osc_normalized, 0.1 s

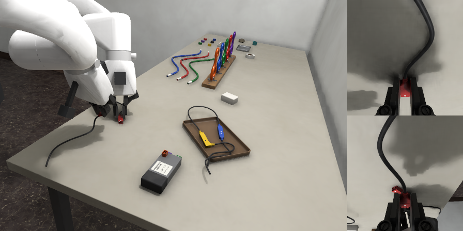R 523 85 79, 25 30 -92, -77 64 0, 13. L 579 149 29, -1 -34 -94, 100 -2 0, 13. Camera 527 -534 417, 27 82 -50, 96 -26 10

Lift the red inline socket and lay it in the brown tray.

[0.000, 0.000, 0.000, 0.000, 0.000, 0.000, 1.00, 0.000, 0.000, 0.044, 0.000, 0.000, 0.000, 0.99]
